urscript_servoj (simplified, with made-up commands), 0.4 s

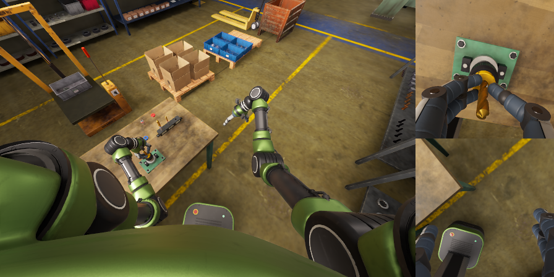R joints -5 34 71 42 -107 82, 663 -94 211, 12 5 -99, 38 -92 0, 126, tips 0 -75 146, 12 74 147, -12 74 147. L joints 44 -3 108 38 -90 113, 402 440 124, 0 0 -100, 89 -46 0, 8, tips 0 13 145, 12 -12 146, -12 -13 146. Torso joints 769. Camera 101 10 919, 50 7 -86, 14 -99 0
right: servoj([-0.0862, 0.5942, 1.2394, 0.7367, -1.8633, 1.4286])
right: rq_move(0)
right: set_thumb([0.000, -0.075, 0.146])
right: set_index([0.012, 0.074, 0.147])
right: set_middle([-0.012, 0.074, 0.147])
left: servoj([0.7758, -0.0501, 1.8873, 0.6613, -1.5787, 1.9773])
left: rq_move(238)
left: set_thumb([0.000, 0.013, 0.145])
left: set_index([0.012, -0.012, 0.146])
left: set_middle([-0.012, -0.013, 0.146])
set_torso([0.769])

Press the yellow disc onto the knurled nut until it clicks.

right: servoj([-0.0884, 0.6023, 1.2231, 0.7342, -1.8577, 1.4259])
left: servoj([0.7731, -0.0510, 1.8269, 0.6604, -1.5305, 1.9434])
left: rq_move(233)
left: set_thumb([0.000, 0.014, 0.146])
left: set_index([0.012, -0.013, 0.147])
left: set_middle([-0.012, -0.012, 0.146])
